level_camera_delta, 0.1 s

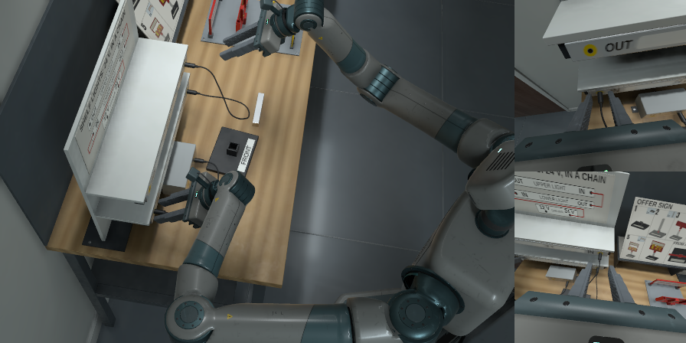R -19 1201 1087, -75 65 12, 16 0 99, 38. L -176 1400 706, -72 68 11, 15 0 99, 38. Base. Camera 2371, 4 86 51, 100 -5 0

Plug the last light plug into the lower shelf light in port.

R500500500 L502498500500500500500 B500500500
